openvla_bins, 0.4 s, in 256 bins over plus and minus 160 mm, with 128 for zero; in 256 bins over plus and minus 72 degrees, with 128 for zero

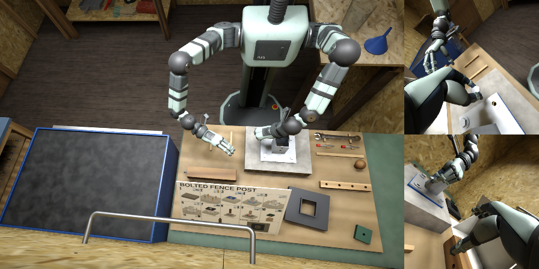R 104 61 1042, 57 62 54, 58 16 -80, 81, tips 13 -10 103, 18 89 104, 3 90 105, -11 90 102. L 270 1 1058, 15 23 96, 99 -6 -14, 4, tips 12 -29 104, 13 -53 105, 6 -38 53, -8 -36 47. Base. Camera 1136, -9 -38 -92

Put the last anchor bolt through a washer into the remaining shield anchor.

106 104 141 128 128 128 255 128 128 128 128 128 128 128 128 128 128 128 128 103 141 131 151 123 129 0 128 128 128 128 128 128 128 128 128 128 128 128 128 128 128
